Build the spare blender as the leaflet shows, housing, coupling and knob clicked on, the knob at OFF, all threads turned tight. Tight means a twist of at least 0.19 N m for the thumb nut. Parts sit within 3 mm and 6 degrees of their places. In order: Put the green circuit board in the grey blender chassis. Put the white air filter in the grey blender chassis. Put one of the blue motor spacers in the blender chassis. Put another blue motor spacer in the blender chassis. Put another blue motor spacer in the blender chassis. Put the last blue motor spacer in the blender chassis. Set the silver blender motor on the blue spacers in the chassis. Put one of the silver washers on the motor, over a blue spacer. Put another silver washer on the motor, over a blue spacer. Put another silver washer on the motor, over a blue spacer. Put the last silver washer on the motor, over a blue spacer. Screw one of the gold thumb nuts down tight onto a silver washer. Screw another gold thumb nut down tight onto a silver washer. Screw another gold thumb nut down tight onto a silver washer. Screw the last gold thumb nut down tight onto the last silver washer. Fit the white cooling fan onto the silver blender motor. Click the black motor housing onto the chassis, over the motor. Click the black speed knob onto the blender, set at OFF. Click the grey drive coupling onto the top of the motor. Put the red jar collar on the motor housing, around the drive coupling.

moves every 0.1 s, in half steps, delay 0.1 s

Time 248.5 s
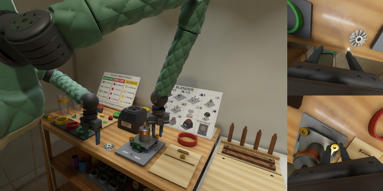C517 R521618450500600500599500516027e543445411 L436624442500600500584499446074e343551525

hold
hold
hold
hold
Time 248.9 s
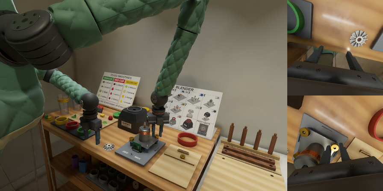C517 R521618450500600500599500516027e543445411 L436624442501600500584499446074e343551525

R496498496
hold
hold
R496498497
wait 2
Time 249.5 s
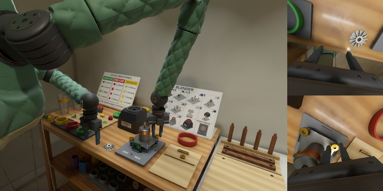C517 R521619450500600500599500516027e543445411 L436624442501600500584499446074e343551525

R496498497500526500491
R496498497500554500500
R496498496500582500500
R498496496500602500500e536548437
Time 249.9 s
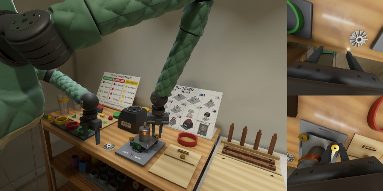C517 R521619450500600500600500491024e546447406 L436624442501600500584499446074e343551525

R496496497500612500500
R496496497500612500500
R496496497500614500500e528558439
R496496497500612500500
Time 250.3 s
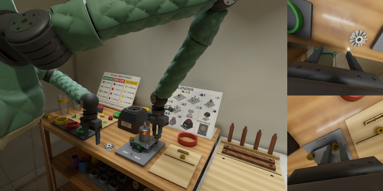C517 R521619450500600500562500422024e553457389 L436624442500600500584499446074e343551525

R496496497500612500500
R496496497500614500500e519558448
R496496497500614500500
R495498498500616500500
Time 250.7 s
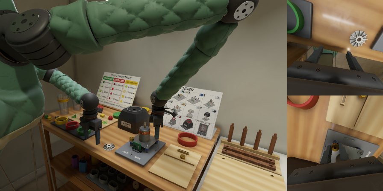C517 R521619450500600500486500401024e557467376 L436624442501600500584499446074e343551525

R496498500502614499500e511558459
R496498497502612499500
R497498499501612502500
R497498499501612502500
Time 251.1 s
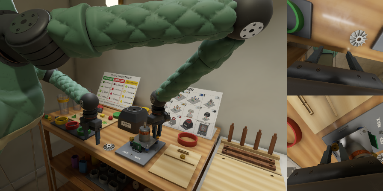C517 R521619450500600500417500444024e560479364 L436624442501600500584499446074e343551525

R497498499502614499500
R497498499502612499500
R497498499502612499500
R497498499502612499500
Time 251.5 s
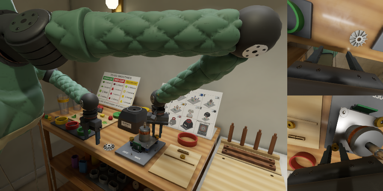C517 R521619450500600500402500522024e560490355 L436624442501600500584499446074e343551525

R497498499502616499500
R497498499502612499500
R497498499500612500500
R497498499500614500500
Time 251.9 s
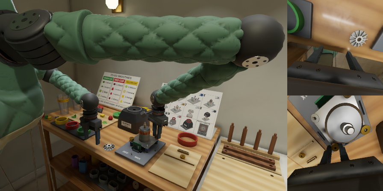C517 R521619450500600500450500586024e560496351 L436624442501600500584499446074e343551525

R497498499502614499500
R497498499502610499500
R497498499500590500500e504480525
R497498499500566500510e504474527
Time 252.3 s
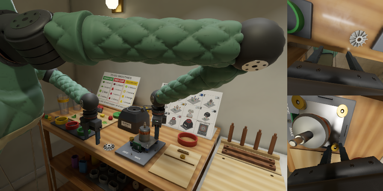C517 R521619450500600500527500596024e560498349 L436624442500600500584499446074e343551525

R497498499500514500506
R497498499500460500500
R496498497502416499500
R498496496500394500500
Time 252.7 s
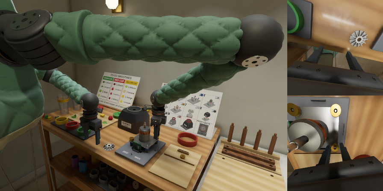C517 R521619450500600500526500597030e560496351 L436624442500600500584499446074e343551525

R498494496500386500500
R498494496500386500500
R497496495500384500500
R496494497500384500500
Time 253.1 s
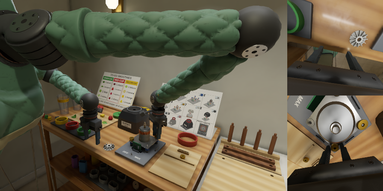C517 R521619450500600500446500584030e560491355 L436624442500600500584499446074e343551525

R498494496500384500500
R498496496500380500500e496440564
R498496496500378500500
R497496499500380500500
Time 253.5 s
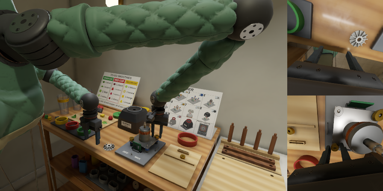C517 R521619450500600500401500515030e560480364 L436624442500600500584499446074e343551525

R498496496500378500500e488446571
R498496496500380500500
R498494496500378500500e481446579
R496496497500378500500
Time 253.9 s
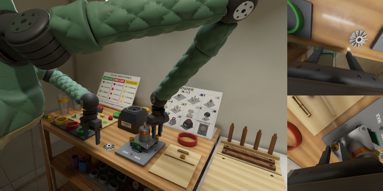C517 R521619450500600500425500434030e557468376 L436624442500600500584499446074e343551525

R497496499500378500500e476450586
R496496497500380500500
R497496499500378500500e467452595
R498496496500376500500
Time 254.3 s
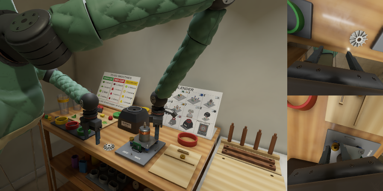C517 R521619450500600500504500400030e553456391 L436624442500600500584499446074e343551525

R497496499500380500500e455456607
R496496497500378500500e445456619
R496498497500380500500e435460630
R496498496499382498500e426466635
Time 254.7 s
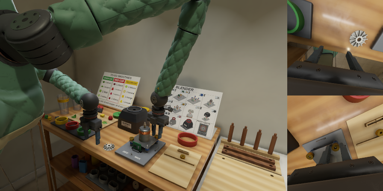C517 R521619450500600500580500440030e544445410 L436624442500600500584499446074e343551525

R496496497499380498500
R496496496500382500497
R497498495500394500500e442494591
R497498495500416500500e460502567
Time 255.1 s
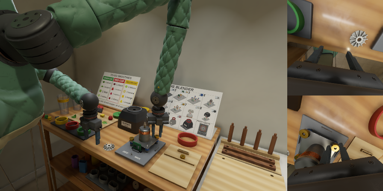C517 R521619450500600500598500522027e531439430 L436624442501600500584499446074e343551525

R499498494500450500500
R498496496
R496496497500496500500
R497496499
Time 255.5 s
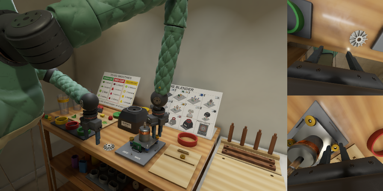C517 R521619450500600500586500550027e528438435 L436624442500600500584499446074e343551525

hold
hold
hold
R498496496499526498491e500510509
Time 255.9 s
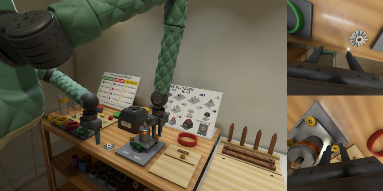C517 R521619450499600500586500551027e528438436 L436624442501600500584499446074e343551525

R498496496499552498500e528516471
R497498495500568500500
R497498495500578500500
R497498495500586500500
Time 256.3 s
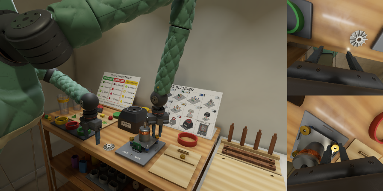C517 R521619450500600500599500515023e535440425 L436624442500600500584499446074e343551525

R496498497500598500500
R496498496502608499500
R496498496502612499500e549556415
R495498498501614502500
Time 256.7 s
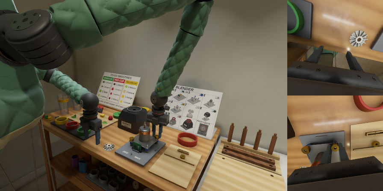C517 R521619450501600500584499446023e546447406 L436624442500600500584499446074e343551525

R495498498501614502500e533556437
R493498499500612500500
R493498499502612499500e527558442
R493498499503612501500
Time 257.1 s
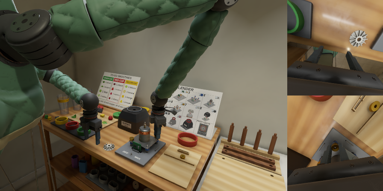C517 R521619450501600499518499402023e553457389 L436624442500600500584499446074e343551525

R493498499503612501500e523562442
R493498499503614501500
R494498501503612501500e516560452
R494498501503612501500
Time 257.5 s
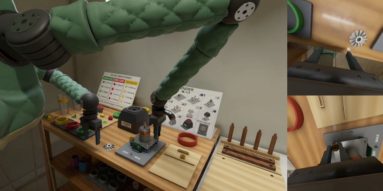C517 R521619449501600499441500420023e558468375 L436624442500600500584499446074e343551525

R494498501503612501500
R495498503503612501500e508560458
R495498503503606501500
R495498503502604499500e505528487
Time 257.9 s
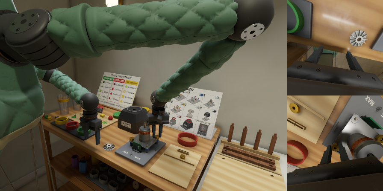C517 R521619449500600499401500487023e560480363 L436624442501600500584499446074e343551525

R496498502502608499500e503520496
R496498502502610499500
R496498502502614499500
R498498501502612499500
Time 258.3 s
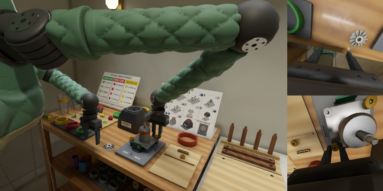C517 R521619449500600499421501561023e560487357 L436624442501600500584499446074e343551525

R498498501502612499500
R498498501502606499500
R498498501502588499500
R498498501502560499510
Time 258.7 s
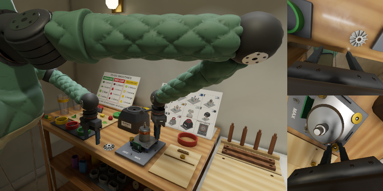C517 R521619450500600499487501599023e560494352 L436624442501600500584499446074e343551525

R498498501502506499507
R497498499502454499500
R499496498502414499500
R498496496502396499500
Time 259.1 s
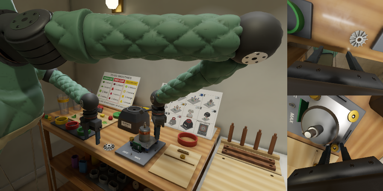C517 R521619450500600499481500598030e560494353 L436624442500600500584499446074e343551525

R498494496502386499500e501466538
R497494495500386500500
R498494496500386500500
R499496498500384500500
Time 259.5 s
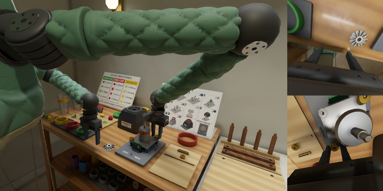C517 R521619450500600500415500553030e560489356 L436624442500600500584499446074e343551525

R499496498500382500500
R498494496500380500500
R498494496500378500500e492444564
R496494497500380500500e489442572
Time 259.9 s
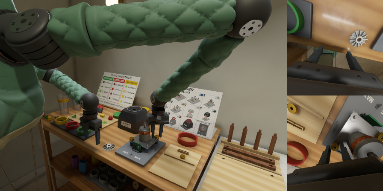C517 R521619450500600500404500471030e560478365 L436624442500600500584499446074e343551525

R496496497500378500500
R496496497500380500500e485448577
R498496496500380500500
R499496498500378500500e477448583
